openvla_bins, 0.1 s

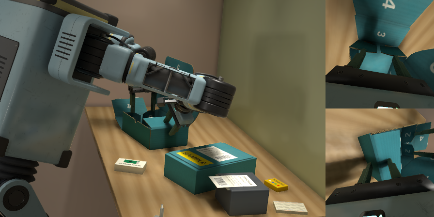R 25 63 1872, -35 58 74, -35 -81 47, 43. L -77 1 2059, -5 96 27, 89 -9 45, 76. Base. Camera 1444, 7 -96 -27

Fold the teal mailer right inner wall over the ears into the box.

127 131 130 116 129 120 100 128 128 128 128 128 128 177 128 128 128
